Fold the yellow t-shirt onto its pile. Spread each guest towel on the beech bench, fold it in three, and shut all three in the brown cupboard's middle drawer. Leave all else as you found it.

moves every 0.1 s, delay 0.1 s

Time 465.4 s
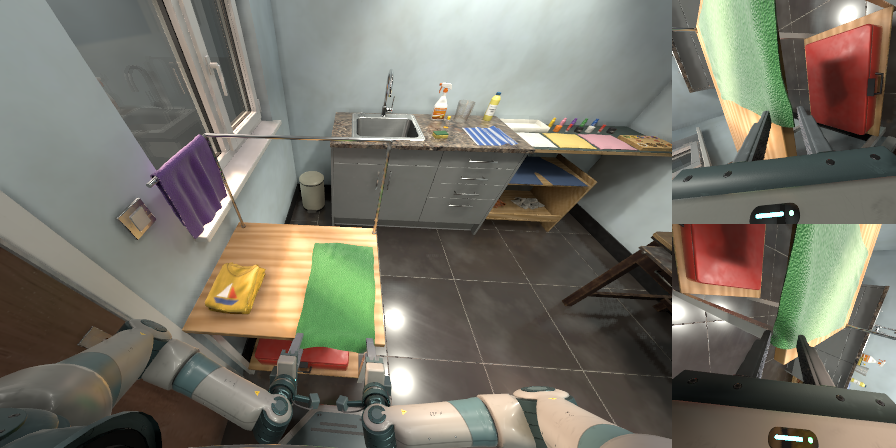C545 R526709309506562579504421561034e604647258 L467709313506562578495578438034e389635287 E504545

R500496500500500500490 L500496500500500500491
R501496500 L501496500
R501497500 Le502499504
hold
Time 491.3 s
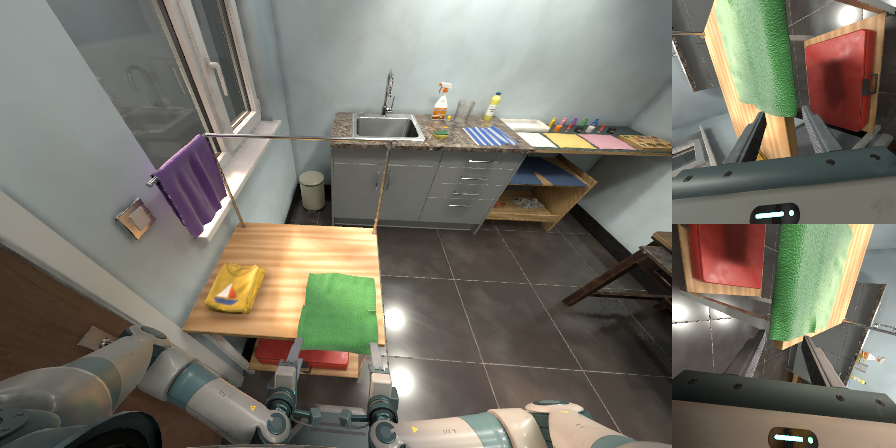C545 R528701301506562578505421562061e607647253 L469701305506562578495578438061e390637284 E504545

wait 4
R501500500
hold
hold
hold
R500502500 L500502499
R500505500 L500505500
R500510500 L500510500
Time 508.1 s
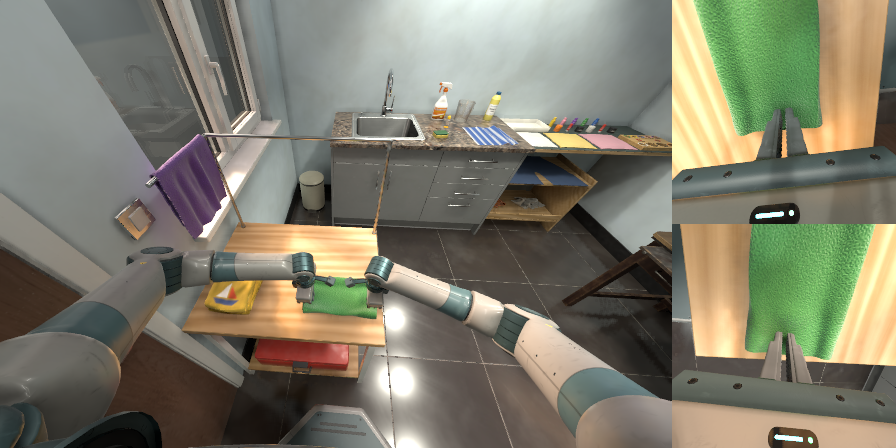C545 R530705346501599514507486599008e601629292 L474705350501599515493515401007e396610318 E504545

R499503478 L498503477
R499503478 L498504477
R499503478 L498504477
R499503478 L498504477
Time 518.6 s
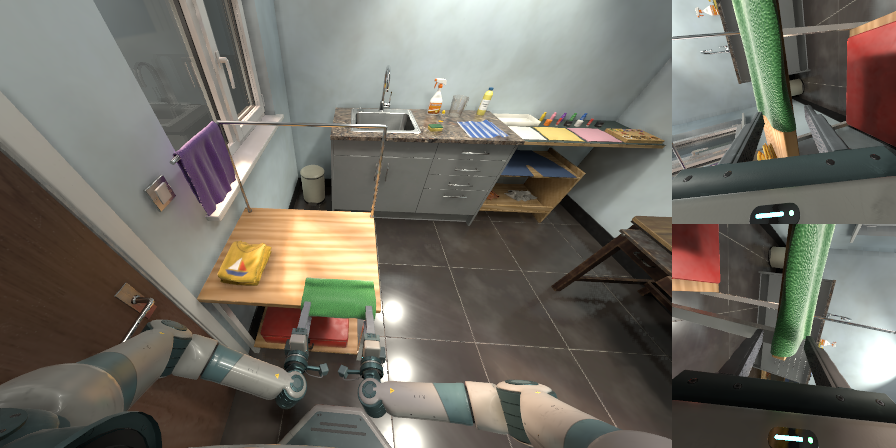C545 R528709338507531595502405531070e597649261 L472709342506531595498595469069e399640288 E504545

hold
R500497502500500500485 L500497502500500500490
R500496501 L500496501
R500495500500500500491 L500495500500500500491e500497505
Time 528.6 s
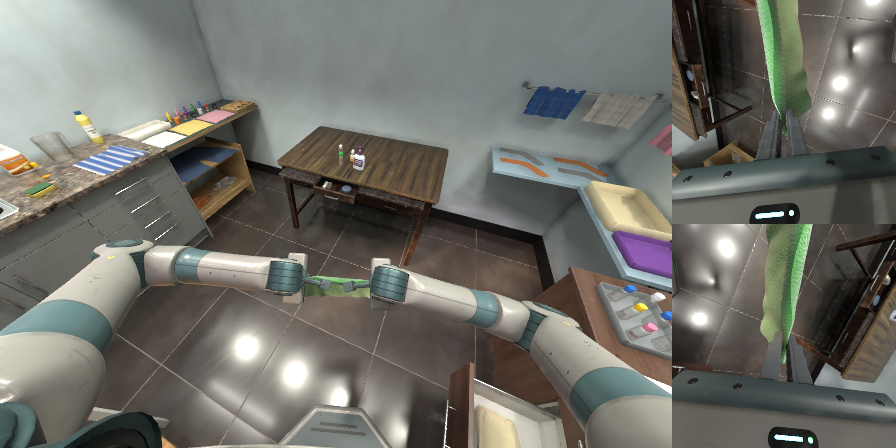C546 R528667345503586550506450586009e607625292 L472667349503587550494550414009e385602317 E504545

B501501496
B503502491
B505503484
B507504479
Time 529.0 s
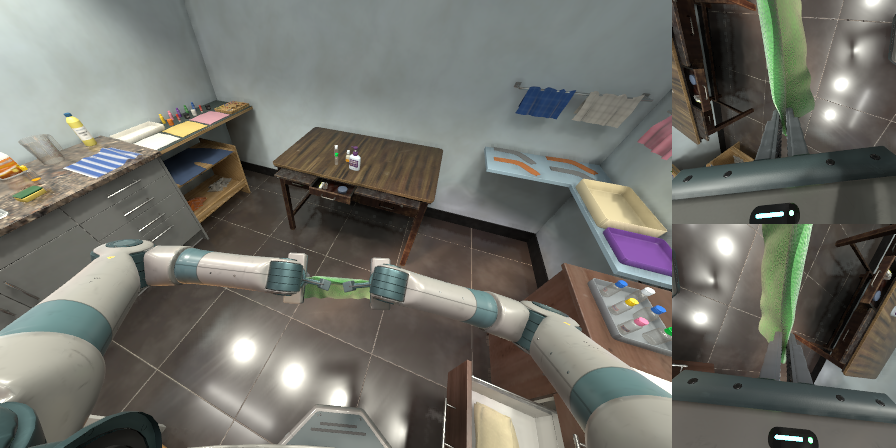C545 R529667346503586551506449586009e608625293 L473667350504586550494550414009e386602318 E504545

B508506473
B510507468
B512507462
B513508457
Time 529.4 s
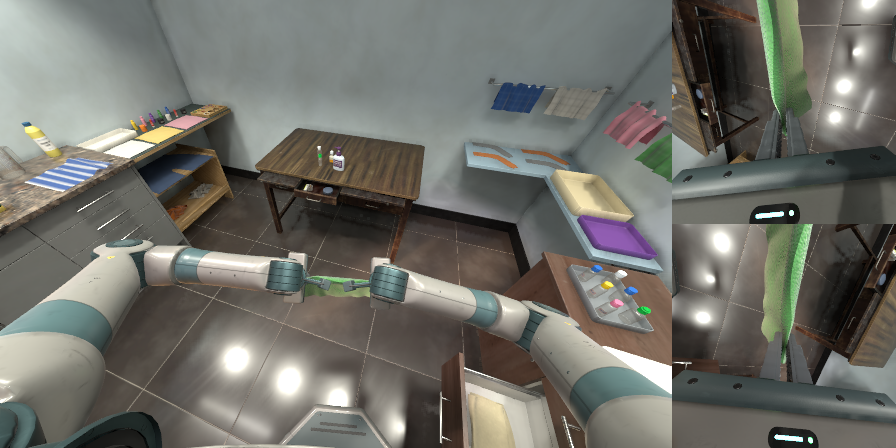C545 R529667346503586550506449586009e607625293 L473667350503587550494550414009e385602315 E504545

B515509451
B516510447
B518511442
B519511438
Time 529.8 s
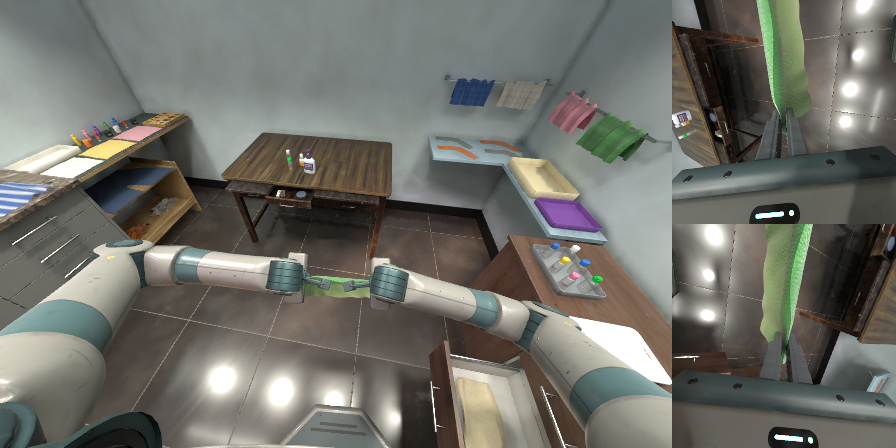C545 R529667346503586550506449586009e607625293 L473667350503587550494550414009e386602317 E504545

B521512434
B522513430
B523513427
B524513424
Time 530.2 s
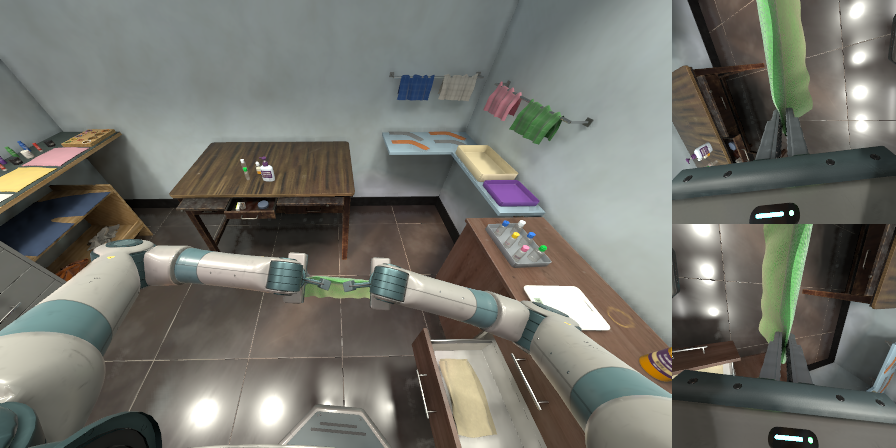C545 R529667346503586550506449586009e608625292 L473667350504587550494550414009e386602317 E504545

B525514421
B525515418
B526515417
B527515416
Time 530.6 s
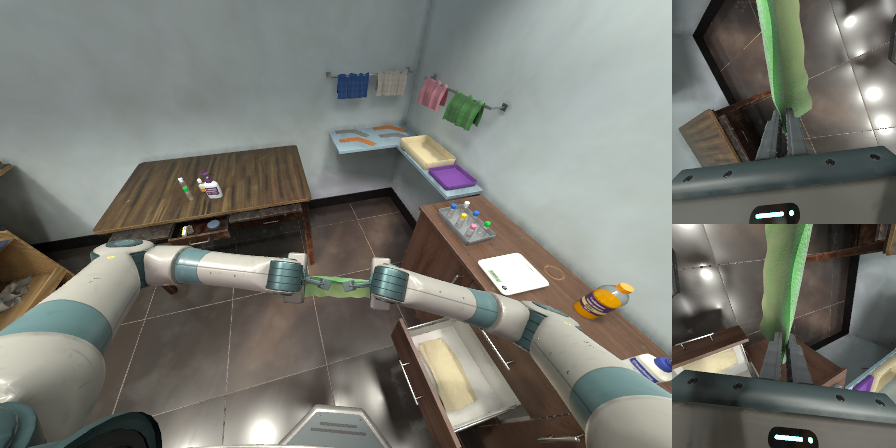C545 R529667346503586550506449586009e608625292 L473667350504587550494550414009e386602317 E504545

B527515414
B527515413
B527515413
B527515413
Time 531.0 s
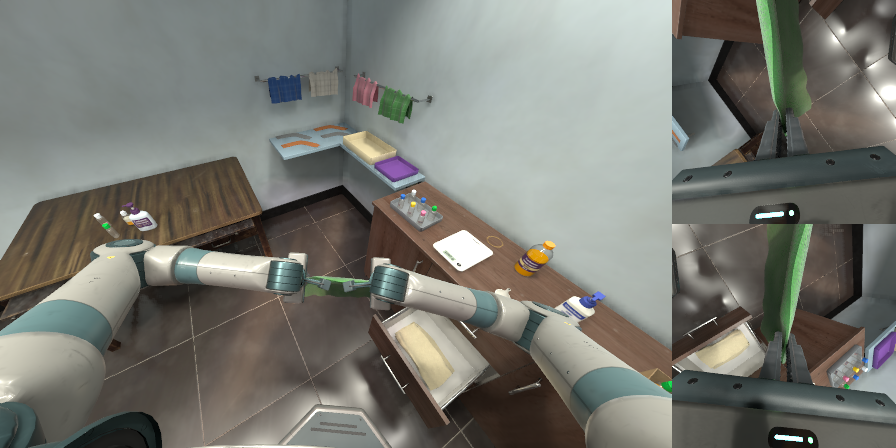C545 R529667346503586550506449586009e608625292 L473667350504587550494550414009e386602317 E504545

R501499499 B527515413
B527515414
B527515415
B526515417
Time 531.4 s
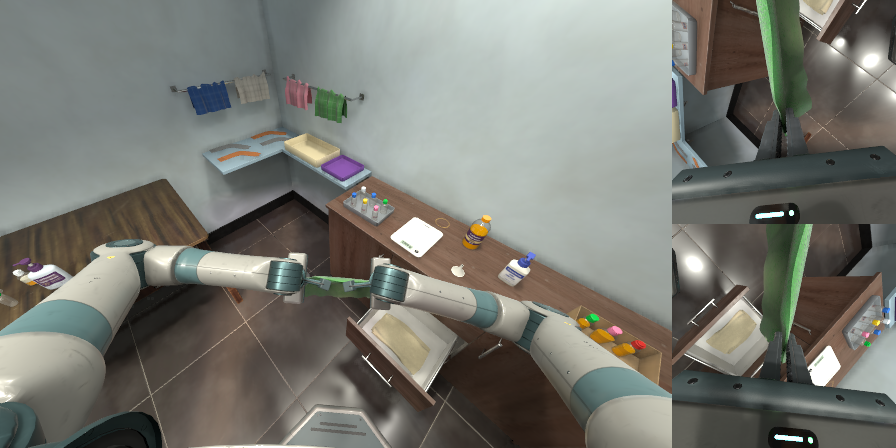C545 R529667346503586550506449586009e606625294 L473667350504587550494550414009e384602312 E504545

B526515419
B525514421
B524513424
B522513427
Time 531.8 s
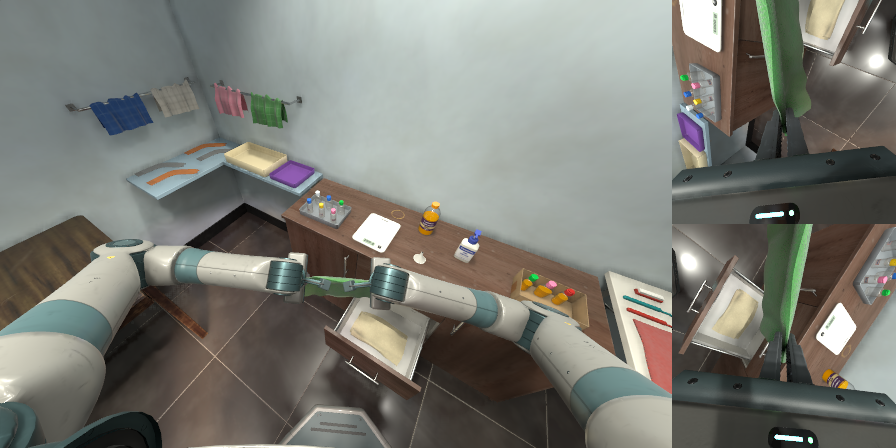C545 R529667346503586550506449586009e608625292 L473667349504587550494550414009e386602317 E504545

B521513430
B520512434
B520511438
B518511443
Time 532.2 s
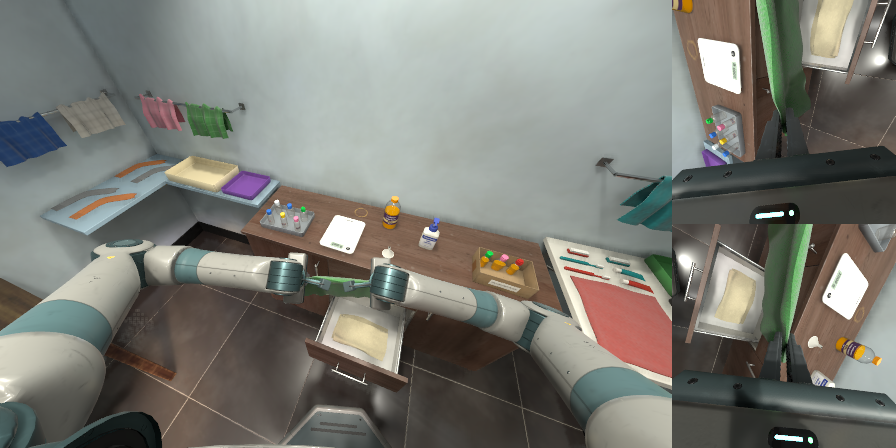C545 R529667346503586550506449586009e608625292 L473667349503587550494550414009e386602317 E504545

B516510447
B515509452
B514508457
B512507462
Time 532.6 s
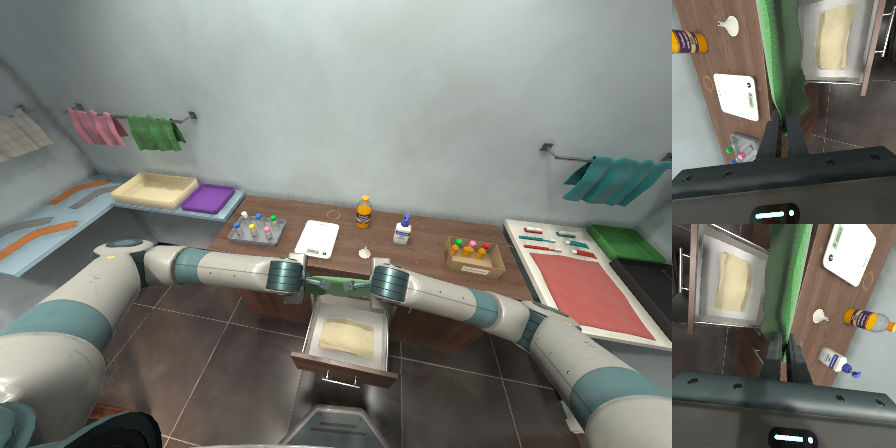C545 R529667346503586550506449586009e607625293 L473667349503587550494550414009e385602314 E504545

B510506467
B508505473
B506504479
B504503485
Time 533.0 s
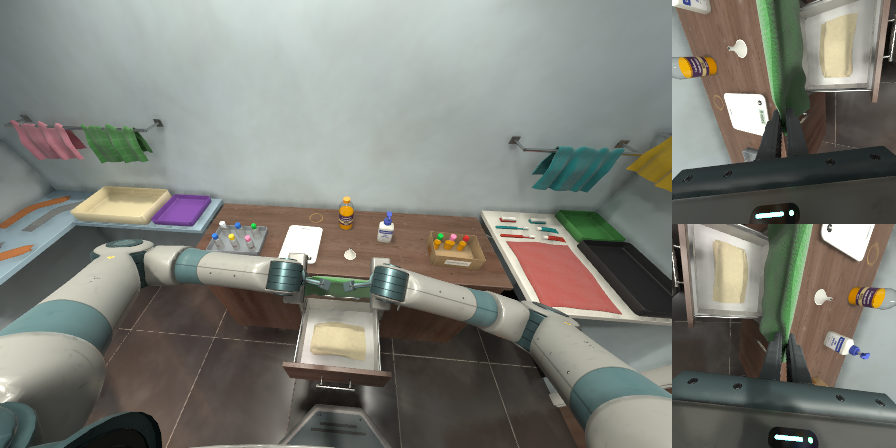C545 R529667345503586550506449586009e607625292 L473667349503587550494550414009e386602317 E504545

B503502490
hold
hold
hold
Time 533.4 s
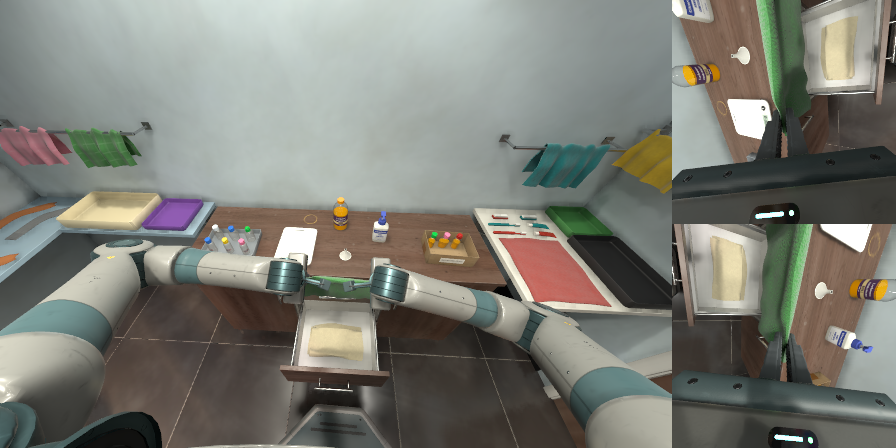C545 R529667346503586550506449586009e607625292 L473667349503587550494550414009e386602317 E504545

hold
hold
hold
hold
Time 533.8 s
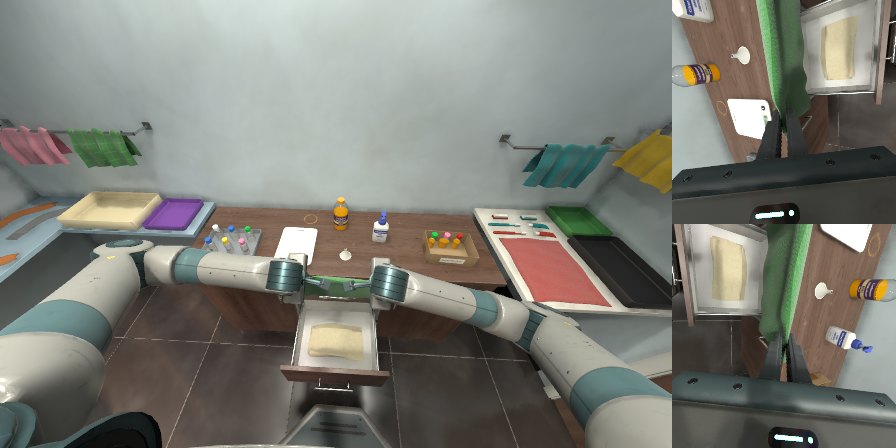C545 R529667346503586550506449586009e607625292 L473667350503587550494550414009e386602317 E504545

hold
E500513
E500536
E500557
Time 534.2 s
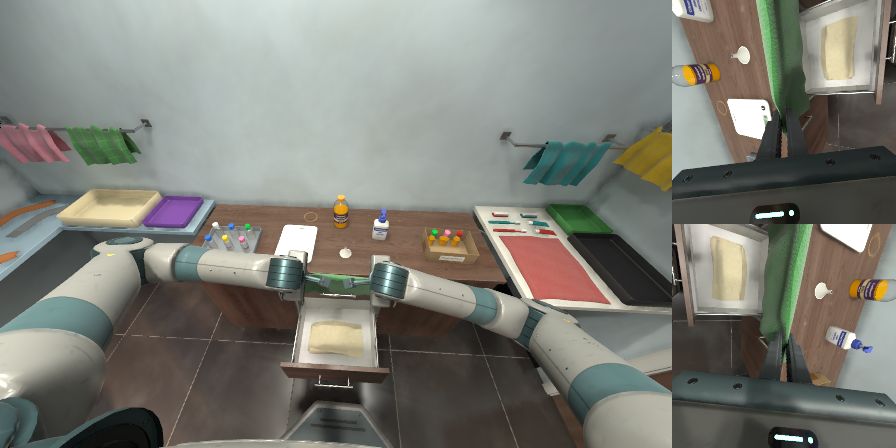C548 R529666346503586550506449586009e607624293 L473666350503587550494550414009e386601318 E504548

E500560
E500542
hold
hold
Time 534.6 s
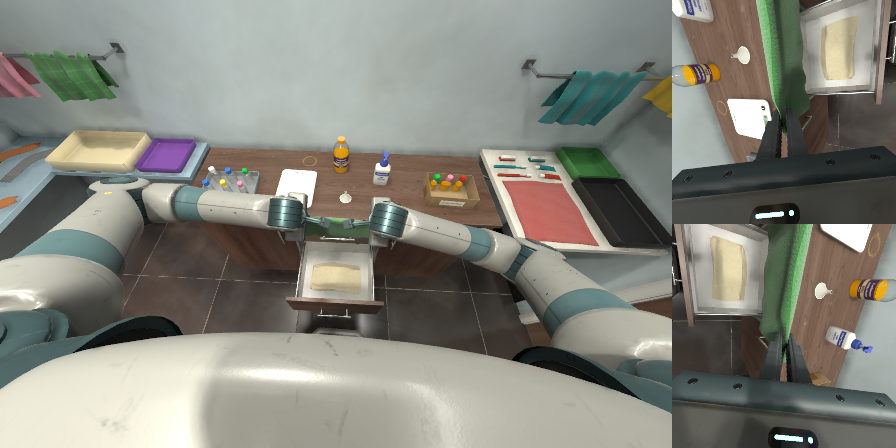C560 R528662349503586550506449586009e607620296 L473662353503587550494550414009e386597320 E504559

hold
hold
hold
hold
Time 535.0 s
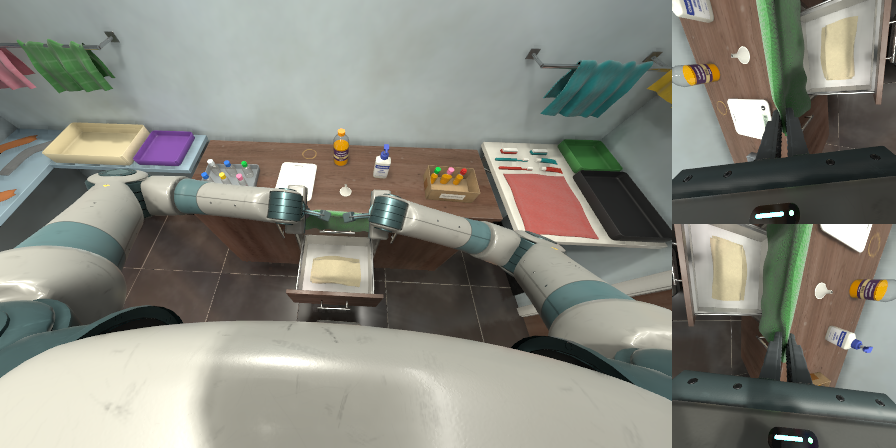C560 R528662349503586550506449586009e607620296 L473662353503587550494550414009e386597320 E504560

hold
hold
hold
R500501499 L500501499
R500504499e500505500 L500504499e500505500
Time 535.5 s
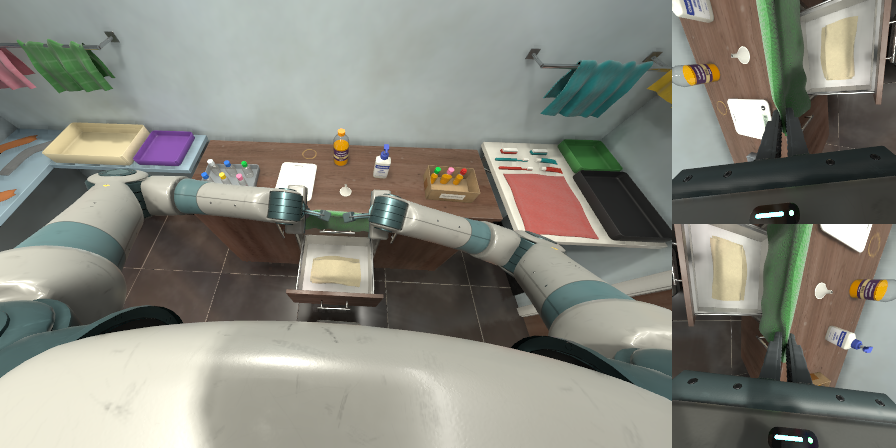C560 R528662349503586550506449586009e607620296 L473662353503587550494550414009e386597320 E504560

R500509499e500509501 L500508499e500509500
R500513499e500514501 L500513499e500514501
R500517499e500518501 L500517499e500518501
R501521499e500522500 L500521499e500522501
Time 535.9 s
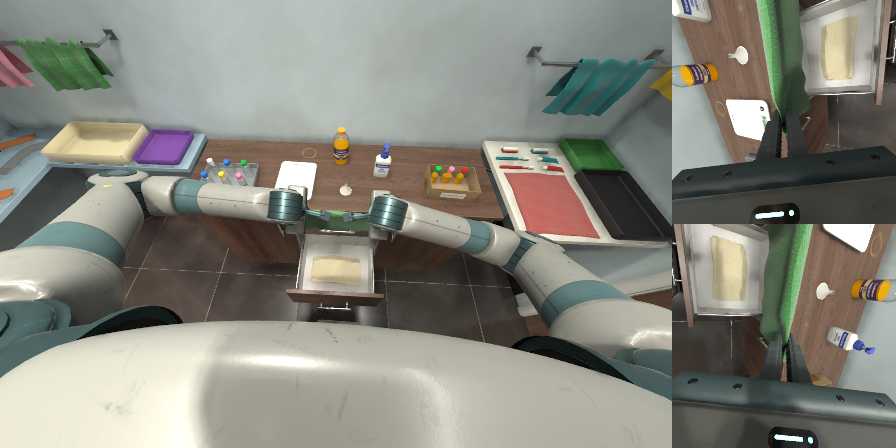C560 R528662349503586550506449586009e607621296 L473662353503587550494550414009e386597320 E504560

R501525499e500526500 L500525499e500525500
R501529499e500528499 L500529499e500528500
R500533499e500530498 L500533499e501531499
R500533499e500530498 L500533499e501531499
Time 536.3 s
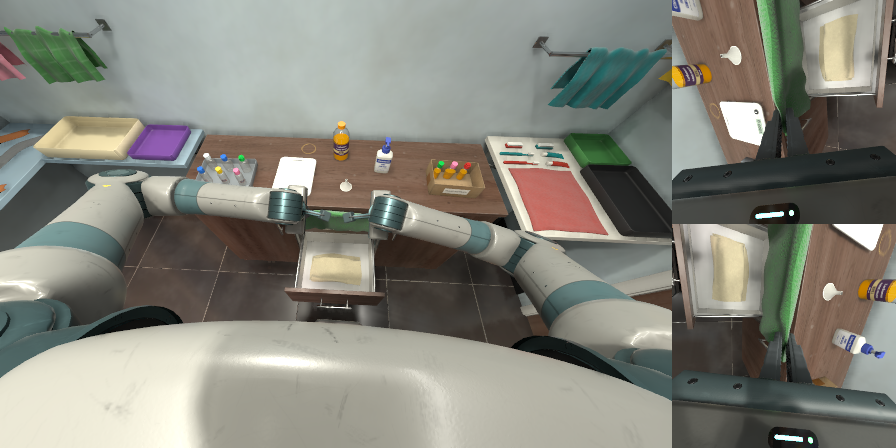C560 R528662349503586550506449586009e607620296 L473663353503587550494550414009e386597320 E504560

R500530499e500529499 L500530498e500529500
R500527499e500528500 L500527499e500528500
R500526498e500528500 L500526499e500527501
R500527498e500528500 L500527499e500527501
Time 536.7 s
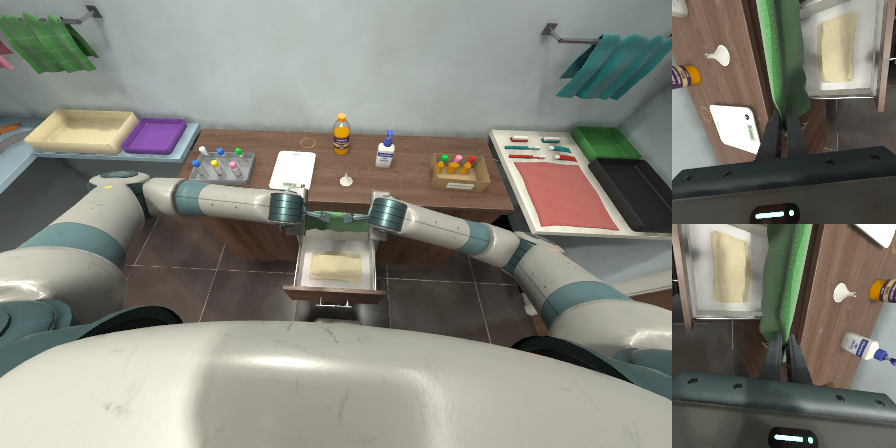C560 R528664349503586550506449586009e607620296 L473664353503587550494550414009e386597320 E504560

R500528499e500528500 L500528499e500528501
R500527499e500528501 L500527499e500528501
R500527499e500529501 L500527499e500528500
R500528499e500529500 L500528499e500529500
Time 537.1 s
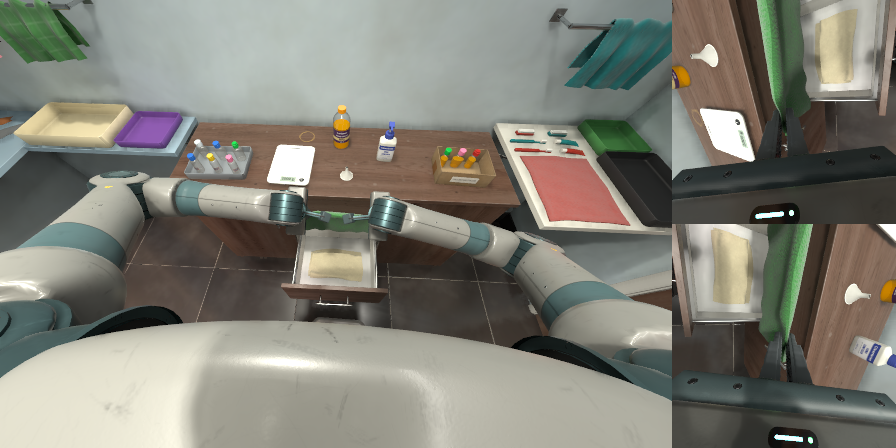C560 R528664349503586550506449586009e607620296 L473664353503587550494550414009e386597320 E504560

R500528499e500529500 L500528499e500528500
R501527499e500528500 L500527499e500528500
R501526499e500528500 L500526499e500527501
R501528499e500528500 L500528499e500528500
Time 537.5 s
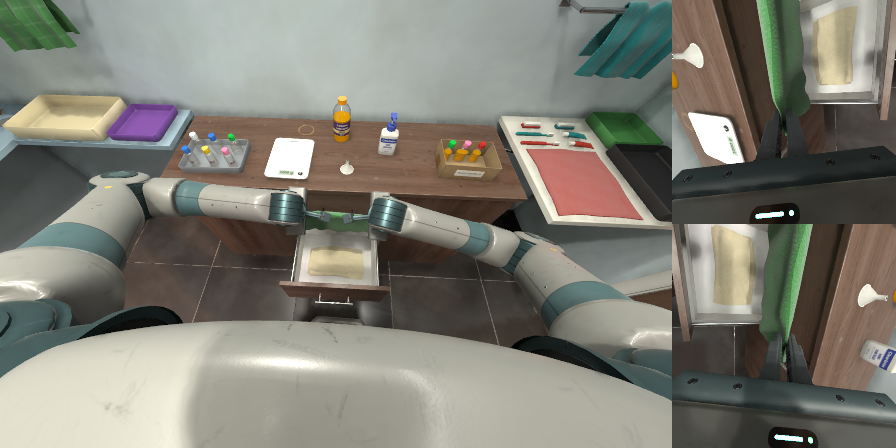C560 R528664349503586550506449586009e607620296 L473664353503587550494550414009e386598320 E504560

R500528499e500528500 L500528499e500528500
R500528499e500528500 L500528499e500528500
R500527499e500528500 L500527499e500527501
R500526499e500528500 L500526499e500527501
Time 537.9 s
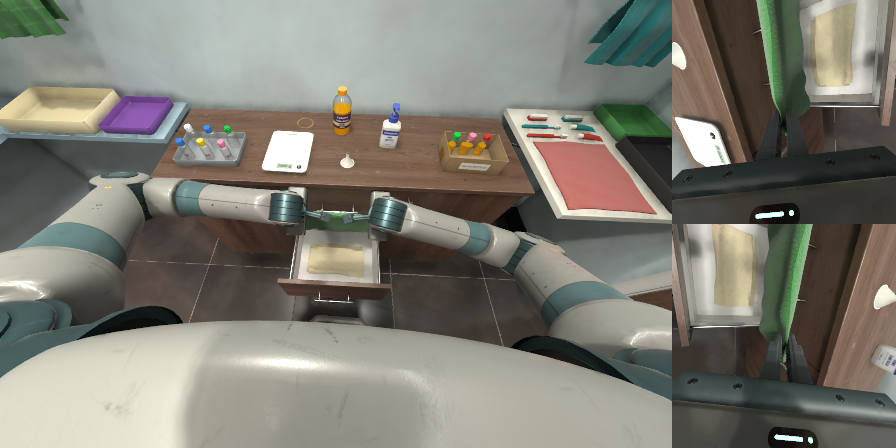C560 R528664349503586550506449586009e607620296 L473664353503587550494550414009e386598320 E504560

R500526499e500528500 L500526499e500527501
R500526499e500528501 L500526499e500527501
R500528499e500529500 L500528499e500529500
R500528499e500529500 L500528499e500528500
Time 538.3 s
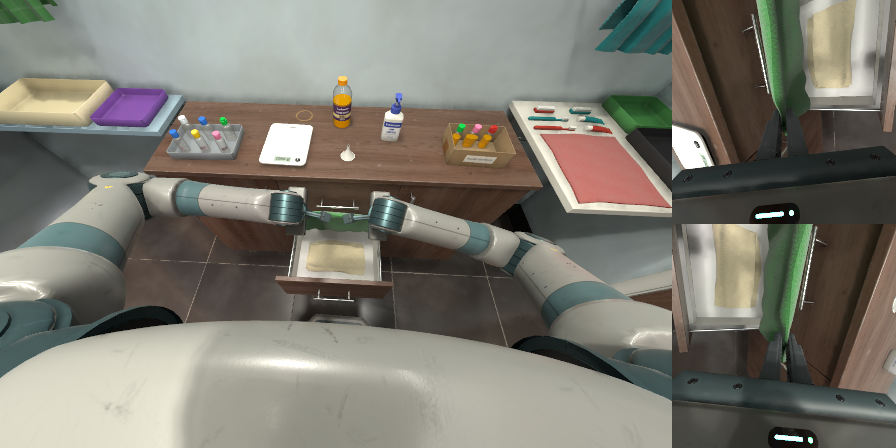C560 R528664349503586550506449586009e607622296 L473664353503587550494550414009e386599320 E504560

R500527499e500528500 L500527499e500528500
R500526500e500527501 L500525499e500527501
R500527499e500528501 L500526499e500528501
R501528499e500529500 L500528499e500529501
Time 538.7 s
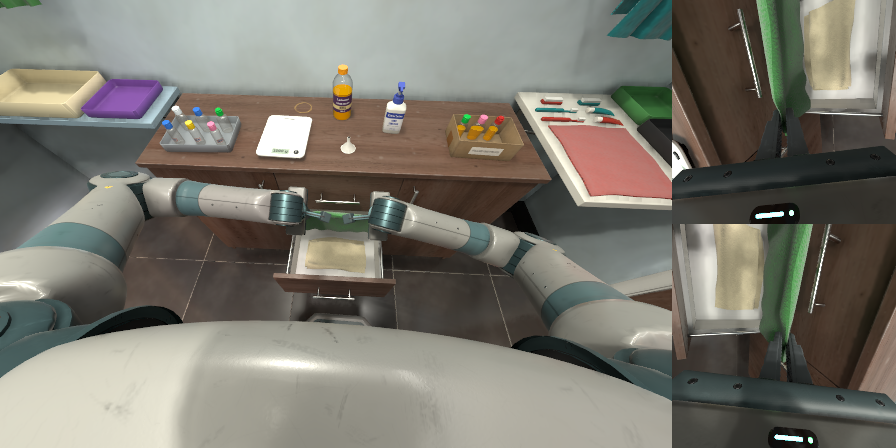C560 R528664349503586550506449586009e607620296 L473664353503587550494550414009e386598320 E504560

R501528499e500530500 L500529500e500529500
R501528500e500529500 L500528500e500529500
R500527500e500529500 L500527499e500528500
R500528499e500528500 L500528499e500528500
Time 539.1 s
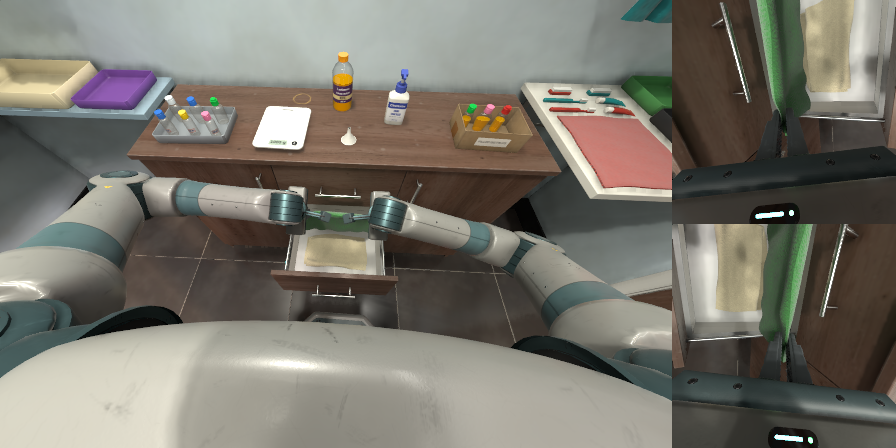C560 R528664349503586550506449586009e607621296 L473664353503587550494550414009e386599320 E504560

R500527499e500528500 L500527499e500527500
R500527499e500528500 L500527499e500527500
R500526499e500528500 L500526499e500527501
R500526499e500528500 L500526499e500527501
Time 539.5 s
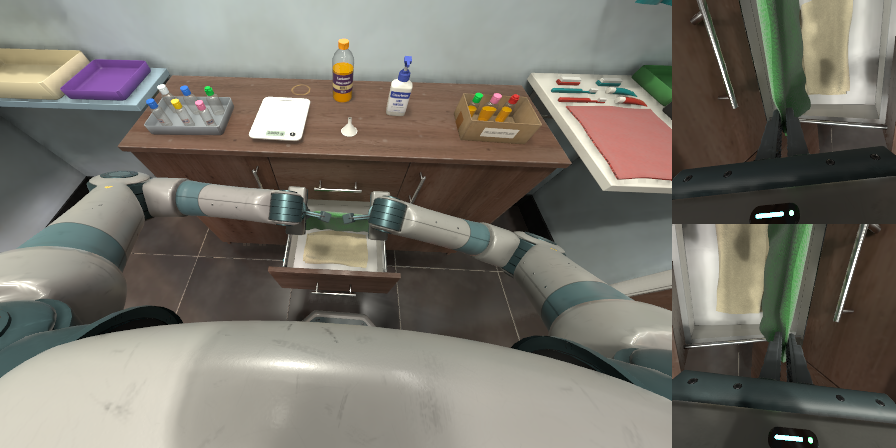C560 R528664349503586550506449586009e607620296 L473664353503587550494550414009e386597320 E504560

R500527499e500528500 L500527499e500528500
R500526500e500527500 L500526499e500527500
R500525500e500527500 L500525499e500526500
R500523499e500526501 L500523500e500525501
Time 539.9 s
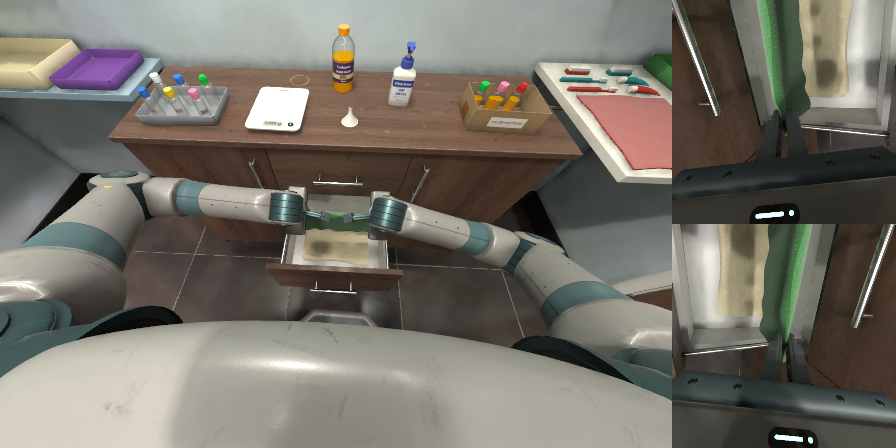C560 R528664349503586550506449586009e607621296 L473664353503587550494550414009e386598320 E504560

R501520499e500525503 L500520500e500523502
R501515499e500520503 L500515500e500519502
R501511500e500514502 L500510499e500513501
Re500508501 L500506499
